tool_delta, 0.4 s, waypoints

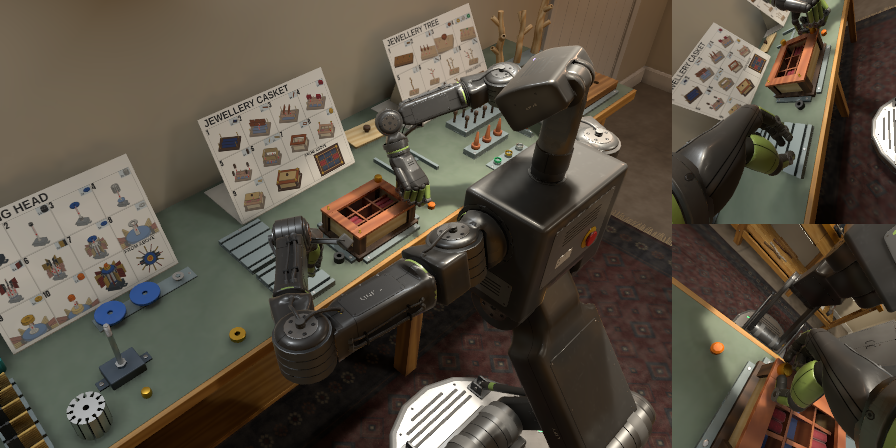R 183 1045 1253, -11 99 -2, 67 6 -74, 12, tips 17 28 106, 18 66 108, 6 44 74, -10 40 66, -22 39 59. L -62 1000 972, 1 100 0, -13 0 -99, 13, tips 15 -33 124, 23 -61 125, 6 -61 126, -9 -40 66, -21 -39 59. Base. Camera 1125, -1 67 75, 100 1 0

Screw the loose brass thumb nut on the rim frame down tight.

R500500500500500546488t501507498i501491497m500500499r500501499l500500499 L500500500t500501500i501499501m500500500r500500500l500500500 B500500500
